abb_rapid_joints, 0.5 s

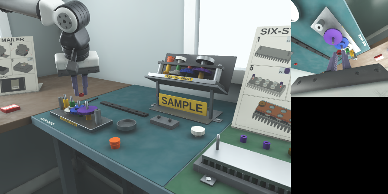R joints -67 108 93 141 99 87 53, 600 46 99, 23 29 -93, -79 62 0, 14. Torso joints 631. Base. Camera 166 -443 269, 82 49 -30, 50 -87 -4
MoveAbsJ [-66.7,107.9,93.1,140.6,99.0,87.1,52.9], vmax, fine, tool0;
g_MoveTo 14.3;
Set_torso [631.1];
Set_base [0.0,0.0,0.0];

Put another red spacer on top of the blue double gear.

MoveAbsJ [-68.6,107.6,94.4,141.3,100.6,86.3,53.9], vmax, fine, tool0;
g_MoveTo 0.0;
Set_base [0.0,-0.1,0.0];
